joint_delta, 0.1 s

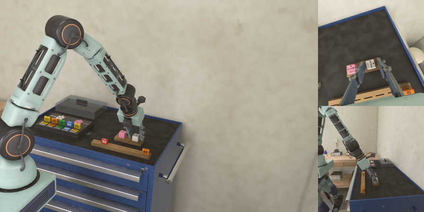R joints 29 25 -1 116 56 19 -80, 547 -214 1005, 52 0 -86, 0 -100 0, 44. Torso joints 411. Base. Camera -683 -659 1700, 89 25 -39, 31 -95 9

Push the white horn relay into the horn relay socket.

R502501502501502498497460
